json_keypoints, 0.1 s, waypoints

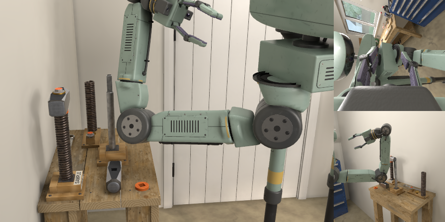R 362 -127 406, -36 89 -29, 36 -15 -92, 60. Base. Camera 803 733 536, -35 -88 -33, -93 37 0
{"arm": {"points": [405.0, -233.6, 440.5, 347.5, -121.0, 442.7, 376.3, -133.1, 369.4]}, "base": [0.0, 0.0, 0.000]}

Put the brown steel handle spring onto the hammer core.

{"arm": {"points": [393.8, -210.6, 431.8, 405.1, -89.7, 396.4, 422.8, -135.9, 333.9]}}
